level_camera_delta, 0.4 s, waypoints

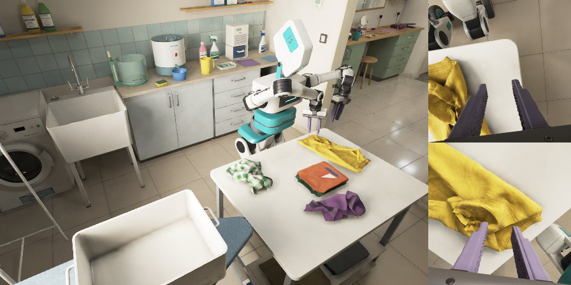R 601 850 1316, 17 98 9, -86 11 50, 39. L 770 830 1430, -8 100 -2, 88 8 47, 42. Base. Camera 952, -1 57 82, 100 3 0

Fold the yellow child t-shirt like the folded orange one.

R475494499503511500504 L486502495500467503500 B500500500
